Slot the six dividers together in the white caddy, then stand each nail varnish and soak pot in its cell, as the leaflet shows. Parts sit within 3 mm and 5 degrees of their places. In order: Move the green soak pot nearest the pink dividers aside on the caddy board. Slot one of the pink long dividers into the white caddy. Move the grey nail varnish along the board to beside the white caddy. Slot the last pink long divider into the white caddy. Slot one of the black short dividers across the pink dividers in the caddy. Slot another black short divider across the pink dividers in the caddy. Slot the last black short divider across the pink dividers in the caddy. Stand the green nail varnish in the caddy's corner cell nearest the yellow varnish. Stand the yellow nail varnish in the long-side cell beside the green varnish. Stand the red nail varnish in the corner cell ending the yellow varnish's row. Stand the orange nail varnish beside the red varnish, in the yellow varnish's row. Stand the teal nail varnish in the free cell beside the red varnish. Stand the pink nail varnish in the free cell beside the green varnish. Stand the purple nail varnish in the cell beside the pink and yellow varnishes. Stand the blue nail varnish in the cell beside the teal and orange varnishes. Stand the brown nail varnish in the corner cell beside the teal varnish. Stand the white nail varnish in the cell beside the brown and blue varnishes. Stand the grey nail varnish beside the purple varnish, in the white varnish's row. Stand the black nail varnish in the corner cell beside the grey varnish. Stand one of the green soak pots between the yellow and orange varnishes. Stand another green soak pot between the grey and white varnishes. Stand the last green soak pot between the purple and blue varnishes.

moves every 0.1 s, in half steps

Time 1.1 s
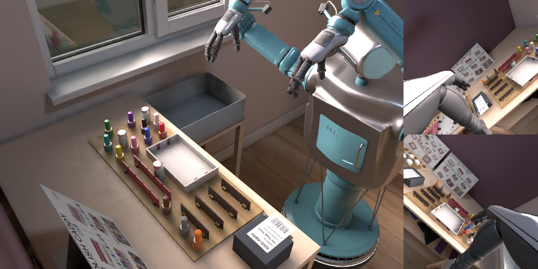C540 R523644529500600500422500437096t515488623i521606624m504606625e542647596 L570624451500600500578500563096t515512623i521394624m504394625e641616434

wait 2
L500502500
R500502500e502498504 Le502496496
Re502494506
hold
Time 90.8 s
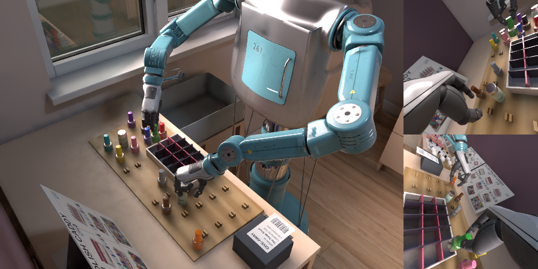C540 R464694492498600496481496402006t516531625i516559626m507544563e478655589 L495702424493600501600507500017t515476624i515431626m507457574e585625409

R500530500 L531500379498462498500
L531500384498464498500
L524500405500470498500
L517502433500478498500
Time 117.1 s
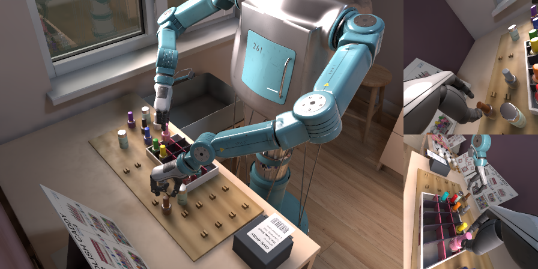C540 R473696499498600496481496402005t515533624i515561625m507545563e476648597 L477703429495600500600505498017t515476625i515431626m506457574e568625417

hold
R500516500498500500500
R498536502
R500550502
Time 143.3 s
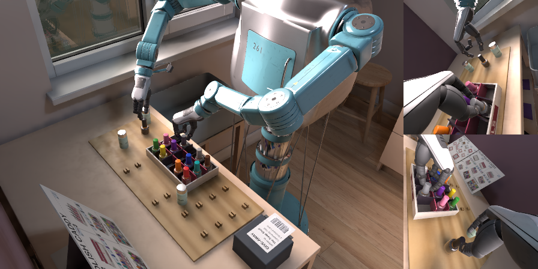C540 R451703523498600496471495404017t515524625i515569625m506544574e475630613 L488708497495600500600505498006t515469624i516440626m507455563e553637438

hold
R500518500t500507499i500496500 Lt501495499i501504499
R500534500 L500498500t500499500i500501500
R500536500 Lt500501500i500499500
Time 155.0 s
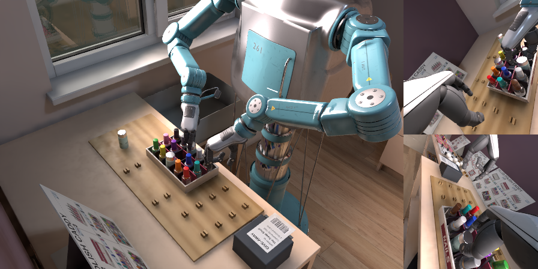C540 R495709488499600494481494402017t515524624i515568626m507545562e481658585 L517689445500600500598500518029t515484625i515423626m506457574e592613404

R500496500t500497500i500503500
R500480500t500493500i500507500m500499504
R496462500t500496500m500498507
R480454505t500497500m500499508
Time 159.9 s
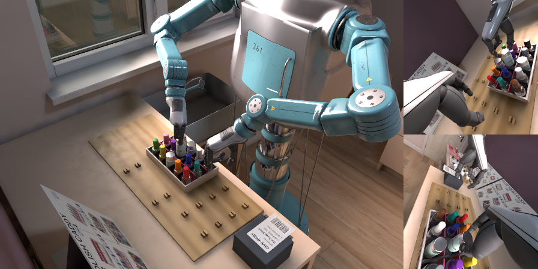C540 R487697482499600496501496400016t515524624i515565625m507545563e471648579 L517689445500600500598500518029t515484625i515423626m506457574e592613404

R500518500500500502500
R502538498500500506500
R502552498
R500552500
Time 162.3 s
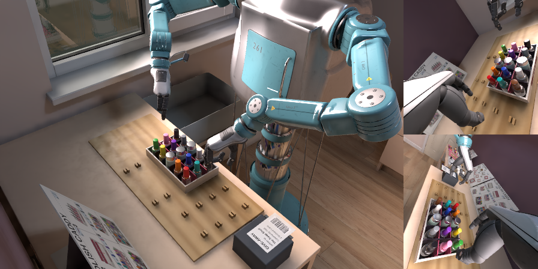C540 R471683504497600496501496400036t515511624i515582626m506543574e468632599 L517689445500600500598500518029t515484625i515423626m506457574e592613404

R440500587
R453504564
R470506541
R487506519
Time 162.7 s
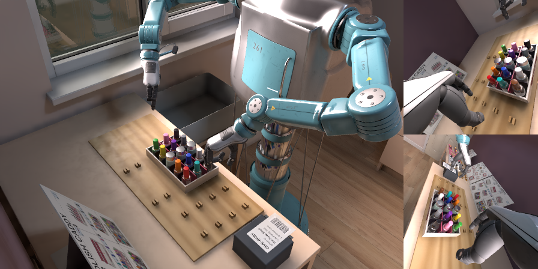C540 R462683516497600496501496400036t515511624i515582626m506543574e472624612 L517689445500600500598500518029t515484625i515423626m506457574e592613404

hold
hold
R500500500
hold
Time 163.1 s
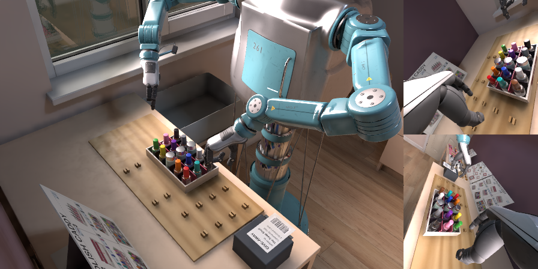C540 R462684516497600496501496400036t515511624i515582626m506543574e472623612 L517689445500600500598500518029t515484625i515423626m506457574e592613404

hold
hold
hold
hold
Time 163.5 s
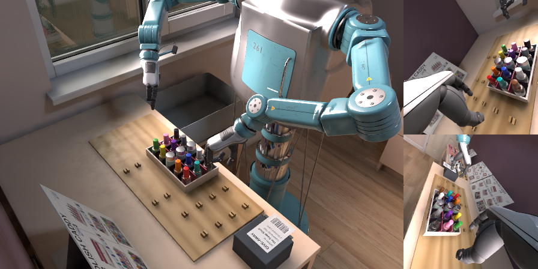C540 R462684516497600496501496400036t515511624i515582626m506543574e472623612 L517689445500600500598500518029t515484625i515423626m506457574e592613404

done
